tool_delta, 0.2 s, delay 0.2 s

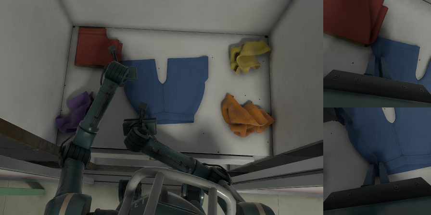R -56 1119 274, 5 84 54, 100 -8 3, 13. L -131 1120 443, 0 94 34, 100 -2 5, 13. Base. Camera 1916, 1 96 27, 100 -1 0

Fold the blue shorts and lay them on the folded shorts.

R498506503500500500495 L500506503501500500492 B500500500
